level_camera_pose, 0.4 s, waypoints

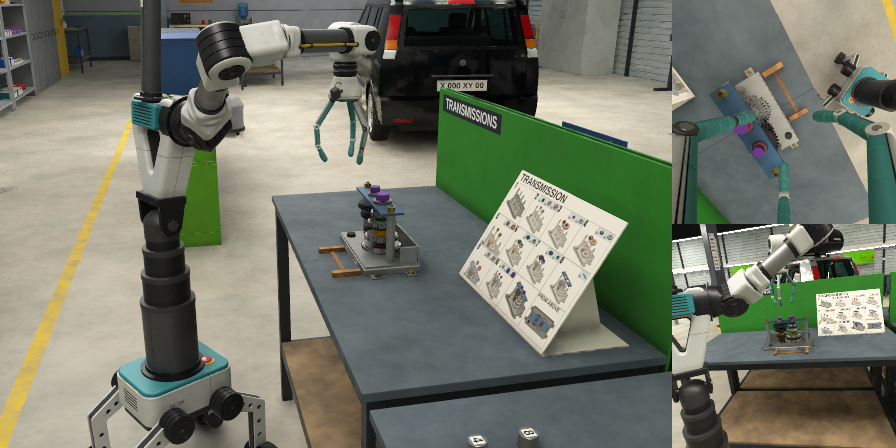R 22 383 1688, 0 100 0, -67 0 74, 89, tips 0 -51 200, 44 26 199, -44 25 200. Base. Camera 665, 0 32 95, 100 0 0
R505596672500600500433500574089t500500500i500500500m500500500 B500500500

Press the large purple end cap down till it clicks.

done
